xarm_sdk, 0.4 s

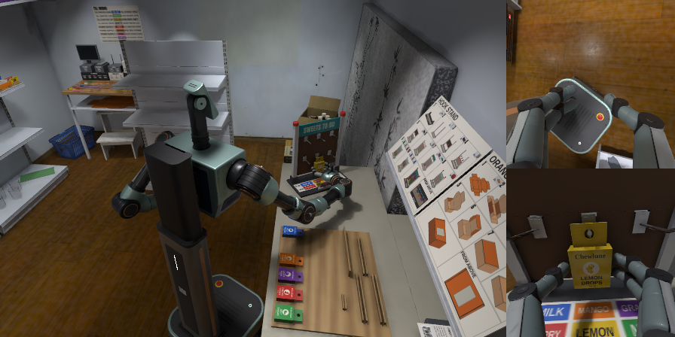R 703 -190 900, 52 85 -9, 85 -52 1, 61, tips 0 -39 146, 12 39 147, -12 39 147. L 53 293 671, -34 14 -93, 82 52 -22, 39, tips 0 29 146, 12 -28 146, -12 -28 147. Base. Camera -678 -848 1878, 65 53 -55, 62 -79 -3
right.set_servo_cartesian([702.5, -189.9, 900.0, 175.5, -84.7, 63.1])
right.set_gripper_position(414)
right.move_thumb(0.0, -39.4, 145.5)
right.move_index(11.5, 39.2, 146.6)
right.move_middle(-11.5, 39.1, 146.6)
left.set_servo_cartesian([52.8, 292.5, 671.0, -166.8, -17.0, 118.5])
left.set_gripper_position(266)
left.move_thumb(0.0, 28.7, 145.7)
left.move_index(11.5, -27.6, 146.2)
left.move_middle(-11.5, -28.2, 146.8)
base.move(0.0, 0.0, 0.0)

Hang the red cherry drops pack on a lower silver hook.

right.set_servo_cartesian([698.4, -195.9, 901.2, 175.6, -84.7, 63.0])
right.set_gripper_position(423)
right.move_thumb(0.0, -39.5, 145.5)
right.move_index(11.5, 39.9, 146.6)
right.move_middle(-11.5, 39.8, 146.6)
left.set_servo_cartesian([52.9, 292.6, 670.9, -166.8, -17.0, 118.6])
left.set_gripper_position(267)
left.move_index(11.5, -28.0, 146.2)
left.move_middle(-11.5, -28.1, 146.9)
